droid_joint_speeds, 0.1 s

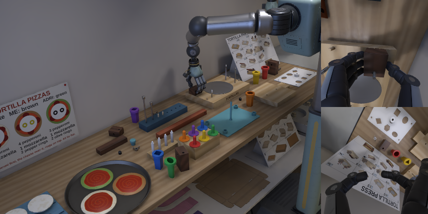R joints 137 56 -132 113 -80 22 9, 474 -353 321, 0 0 -100, -64 77 0, 28, tips 0 -24 129, 23 102 129, 0 22 131, -23 103 129. L joints 90 42 -116 88 -64 3 -43, 544 286 73, -3 -2 -100, 100 1 -3, 48, tips 0 34 145, 23 -31 146, 0 -31 147, -23 -32 147. Torso joints 868. Base. Camera -747 1620 949, 68 -56 -47, -66 -75 -8

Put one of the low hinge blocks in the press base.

[0.00, 0.00, 0.00, 0.00, 0.00, 0.00, 0.00, 0.77, 0.000, 0.000, 0.000, 0.000, 0.000, 0.000, 0.000, 0.000, 0.000, 0.000, 0.000, 0.000, 0.00, 0.00, 0.00, 0.00, 0.00, 0.00, 0.00, 0.59, 0.000, 0.022, 0.010, 0.000, -0.022, 0.000, 0.000, -0.022, 0.000, 0.000, -0.022, 0.000, 0.000, 0.000, 0.000, 0.00]
